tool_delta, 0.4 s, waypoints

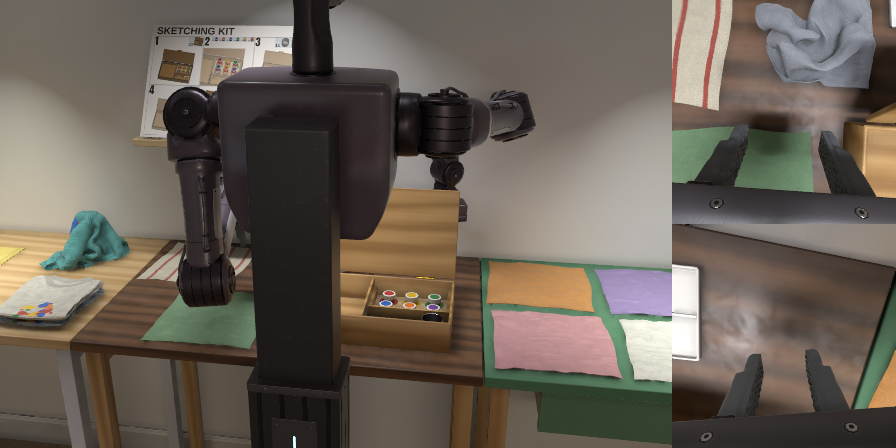R 271 736 1742, -1 100 9, 99 0 10, 36. L -198 670 1606, 8 94 33, 97 0 -22, 60. Base. Camera 814, 0 36 93, 100 1 0

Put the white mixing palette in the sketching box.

R548344524498499522499 L500499500 B500500500
